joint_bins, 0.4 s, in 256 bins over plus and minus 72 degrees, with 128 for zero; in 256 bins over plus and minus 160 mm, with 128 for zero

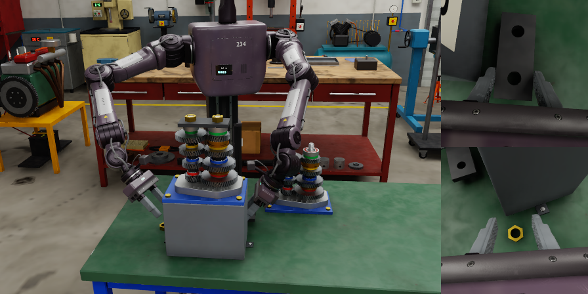R joints 58 66 -83 77 -33 26 -133, 569 -322 71, 39 59 -71, 84 -55 0, 49. L joints 78 -3 -125 34 -33 49 -136, 587 -58 35, -17 -55 -82, -95 30 0, 54. Torso joints 778. Base. Camera 1747 -346 719, -92 16 -36, 18 98 -2

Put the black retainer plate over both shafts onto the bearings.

128 128 128 128 128 128 128 113 136 137 130 139 125 129 126 101 128 128 128 128
